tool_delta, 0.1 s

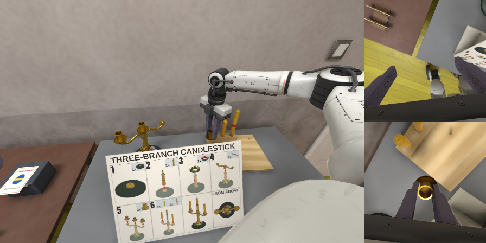R 131 455 512, 1 100 0, 56 -1 -83, 29. L -380 211 124, 0 100 0, 79 0 61, 128. Base. Head -38 37. Camera 595, 0 60 80, 100 0 0

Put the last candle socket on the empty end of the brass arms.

R476477478500500448490 L500500500 B500500500 E501500
